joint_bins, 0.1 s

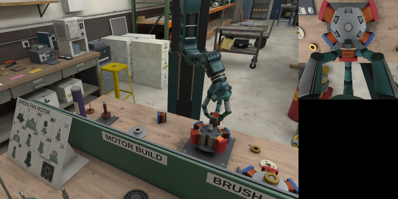R joints -21 -7 111 12 -64 159, 383 135 899, 4 -1 -100, -77 -64 -3, 24, tips 0 -27 151, 23 13 151, -7 4 151. Torso joints 809. Base. Camera 1159 -12 1383, -87 -17 -47, -17 98 -3

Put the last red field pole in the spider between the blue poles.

128 128 124 128 133 127 16 128 128 128 128 128 128 128 128 128 128 128 128 128
